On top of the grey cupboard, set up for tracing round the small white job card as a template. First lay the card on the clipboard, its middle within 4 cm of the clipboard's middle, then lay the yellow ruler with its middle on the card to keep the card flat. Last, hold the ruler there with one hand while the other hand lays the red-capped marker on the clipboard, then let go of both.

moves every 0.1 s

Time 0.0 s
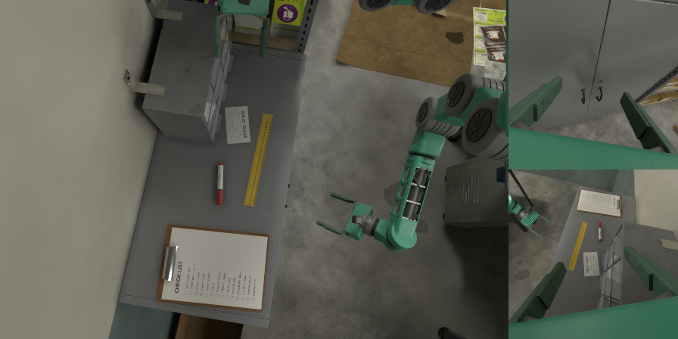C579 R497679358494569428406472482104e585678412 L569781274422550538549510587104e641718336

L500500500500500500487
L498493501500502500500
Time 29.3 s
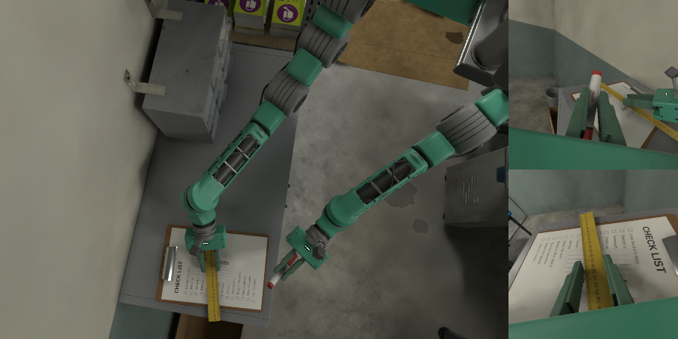C579 R475749222509556418401500490033e528709348 L520725221431515429429500570016e639691318

R500502499 L488505505505496496500e488493498
R500502500 L486508506507495493500e484491497
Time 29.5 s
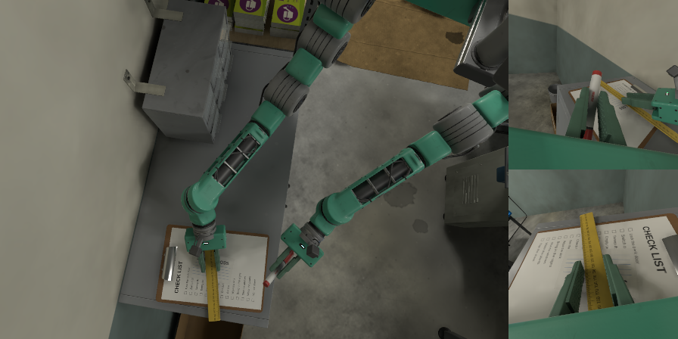C579 R475749222509556418401500490033e528708348 L517726222433519428427500568016e637690317

L482509508510494490500e479491496
Re500501501 L479513510514493488500e474492495
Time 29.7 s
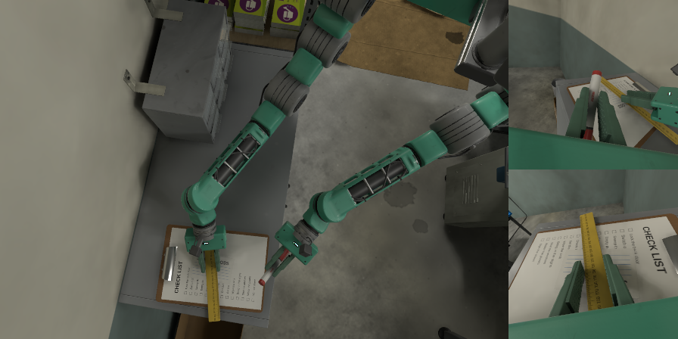C579 R475749222509556417401500490033e528708348 L514728223437527427424500565016e633689317

L480513511516493487500e471489493
L481513511516494487500e470488492
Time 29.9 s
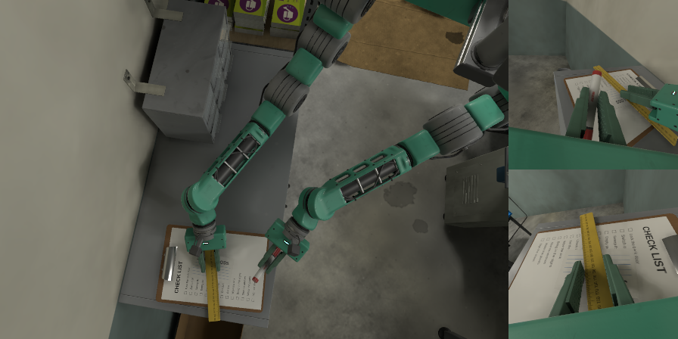C579 R475749222509556417401500490033e528708348 L510731225444540427421499561016e627687315

Re500499500 L483512510516495487500e469489491
L484513510517495488500
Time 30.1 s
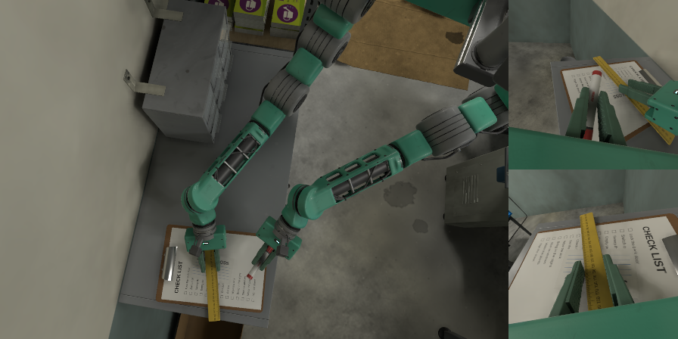C579 R475749222509556417401500490033e528708348 L507732227449549429419500559016e621685313

L485511511517494488500
L490508508512496491500
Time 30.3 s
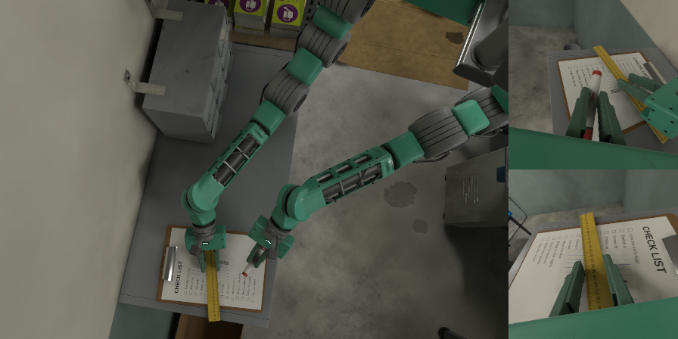C579 R475749222509556417401500490033e528708348 L503735229457563435416500555016e615682311

L496504505506498495500
hold
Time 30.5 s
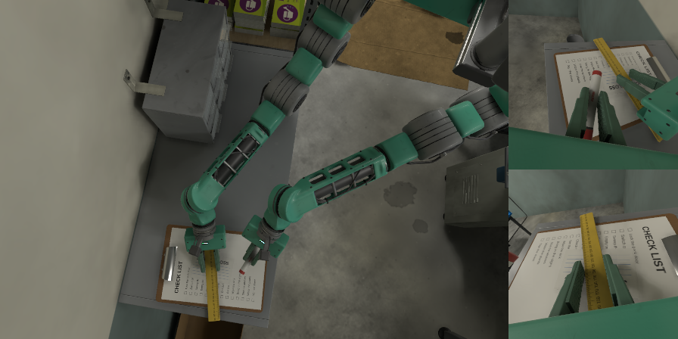C579 R475749222509556417401500490033e528708348 L502736230461568438415501553016e611680310

hold
Re500499500 L500499500500500501500e501505500
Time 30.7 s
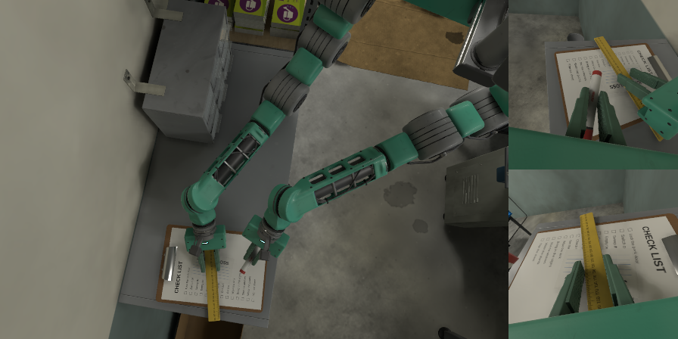C579 R475749222509556417401500490033e528708348 L502737230462568438415501553016e611680310

hold
hold
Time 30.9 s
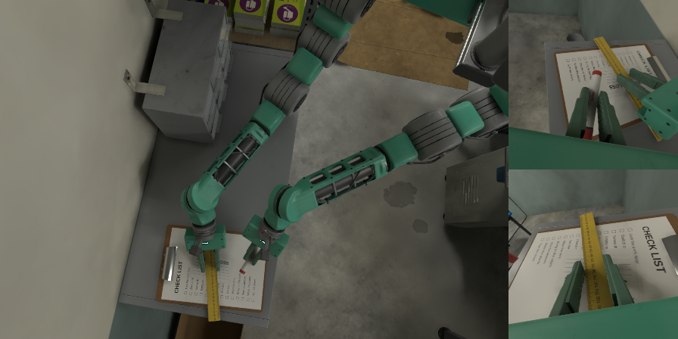C579 R475749222509556417401500490033e528708348 L502736230461568438415500553016e612682310

hold
L496506493
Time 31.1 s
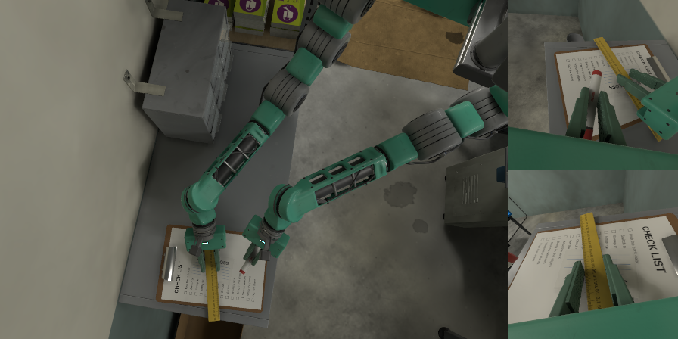C579 R475749222509556417401500490033e528708348 L502736230461568438415500553016e612682310

L492512487
L490519484
